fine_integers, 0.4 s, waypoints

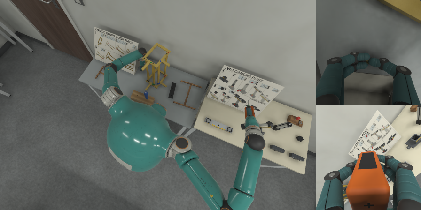R 418 -418 491, 80 15 -58, -30 -74 -60, 35, tips 0 -26 145, 12 26 146, -12 26 146. L 493 435 5, -1 3 -100, -94 -34 0, 0, tips 0 9 129, 12 -5 130, -12 -9 131. Base. Camera -79 -174 1295, 27 20 -94, 62 -79 1
41755,-41777,49098,-23282,7774,-11097,3532,0,-2623,14479,1152,2604,14558,-1151,2634,14617,49319,43452,493,-25542,17937,381,0,0,947,12910,1151,-537,12956,-1151,-870,13148,0,0,0

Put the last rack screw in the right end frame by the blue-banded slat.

41718,-41764,49175,-23286,7776,-11093,2023,0,636,13003,1152,-165,13492,-1151,-48,13623,49318,43435,1217,-25542,17935,376,0,0,712,12783,1151,-592,12939,-1152,-502,12947,-2,2,1
